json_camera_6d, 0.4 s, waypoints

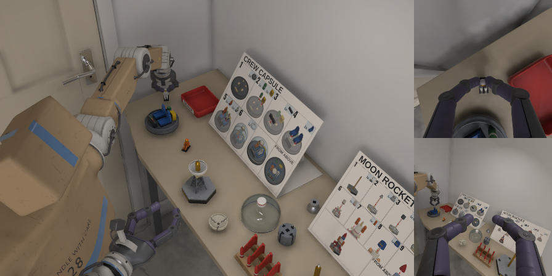R -87 150 1105, 50 -56 66, 85 18 -50, 32, tips 0 -25 146, 0 24 147. L -157 -185 2052, 0 36 93, 100 -4 1, 6, tips 0 11 145, 0 -11 146. Base. Camera 1362, -2 -71 -70
{"right": {"position": [-0.087, 0.150, 1.105], "rotation": [-0.159, -0.808, -0.567, 0.849, 0.181, -0.497], "gripper": 0.032, "thumb": [0.000, -0.025, 0.146], "index": [0.000, 0.024, 0.147]}, "left": {"position": [-0.157, -0.185, 2.052], "rotation": [-0.042, -0.932, 0.361, 0.999, -0.041, 0.011], "gripper": 0.006, "thumb": [0.000, 0.011, 0.145], "index": [0.000, -0.011, 0.146]}, "base": [0.000, 0.000, 0.000]}

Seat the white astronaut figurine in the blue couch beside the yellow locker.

{"right": {"position": [-0.087, 0.150, 1.105], "rotation": [-0.160, -0.807, -0.568, 0.849, 0.181, -0.497], "gripper": 0.032, "thumb": [0.000, -0.025, 0.146], "index": [0.000, 0.024, 0.146]}, "left": {"position": [-0.157, -0.205, 2.029], "rotation": [-0.014, -0.932, 0.363, 1.000, -0.019, -0.010], "gripper": 0.000, "thumb": [0.000, 0.003, 0.142], "index": [0.000, 0.001, 0.141]}, "base": [0.000, 0.000, 0.000]}
